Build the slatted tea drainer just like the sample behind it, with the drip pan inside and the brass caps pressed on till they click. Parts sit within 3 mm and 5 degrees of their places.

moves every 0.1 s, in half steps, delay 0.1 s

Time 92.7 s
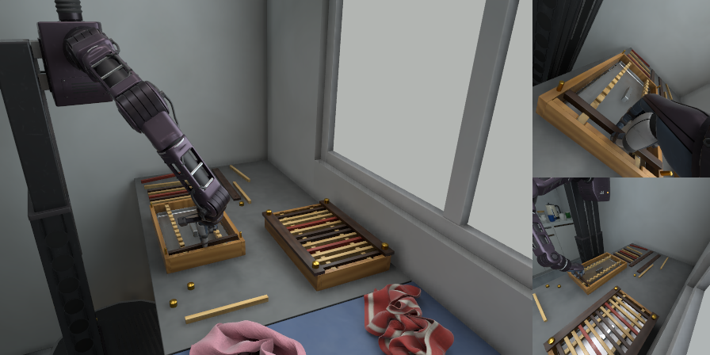C522 R456640470500600501462499593000t513532604i513550605m506537555r492534550l483532546e434540444

Re493512500
R500502500t501508497l499500500
hold
hold
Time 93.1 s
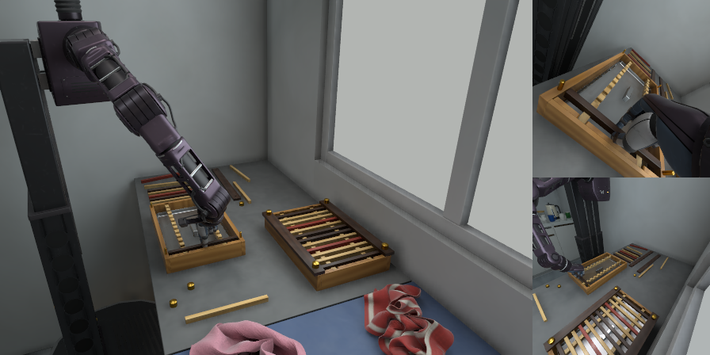C522 R456641470499600501462499593000t513532604i513551606m506537555r492534550l483532546e433542444

R500500503t500506498i501491497
R498500504t500502499i500497499
R498500504t500499500i500501500
R498496504t500497500i500503500
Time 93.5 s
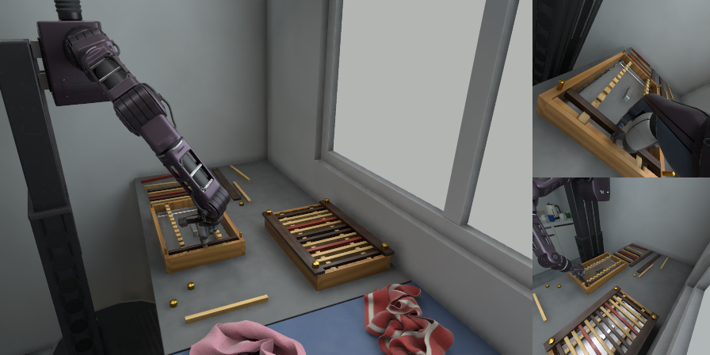C522 R455641470500600501462499593000t512531604i513551606m506537555r492534550l482532546e433542444

R498482501t500496500i500504500
R499464506t500497500
R492448527499498498500t500497500i500501500
R486440556496496498500t500497501m500500502r500500502l500500502
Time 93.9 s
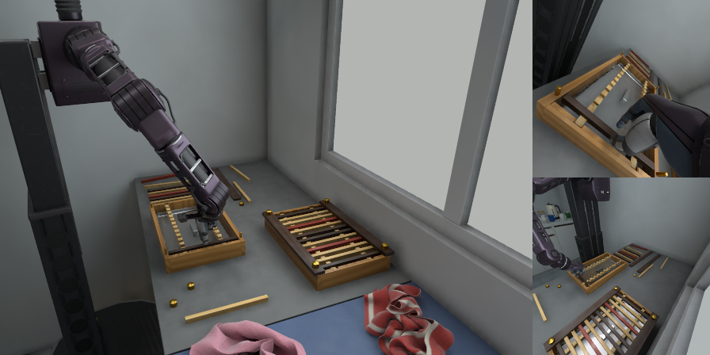C522 R455637470500600501462499593005t512528604i513555606m506537555r492534550l482532546e433538443

R477450585493496497500i500499500m500501503
R472466606493496497500m500500504
R470482614492494496500m500501503r500500502l501500501
R470490617492494496500l501500501
